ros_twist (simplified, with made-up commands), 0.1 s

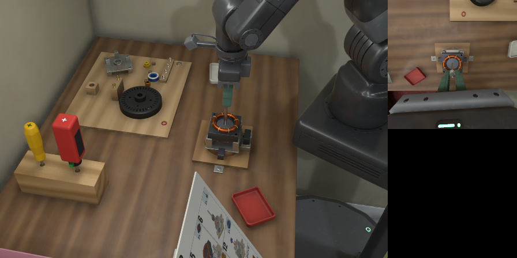R 312 212 960, 0 0 -100, 51 -86 0, 13. Camera -86 896 1633, 42 -58 -70, -81 -59 1

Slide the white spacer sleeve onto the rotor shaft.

twist: {linear: {x: 0.000, y: -0.005, z: -0.084}, angular: {x: 0.00, y: 0.00, z: 0.00}}
gripper: {position: 0.010}
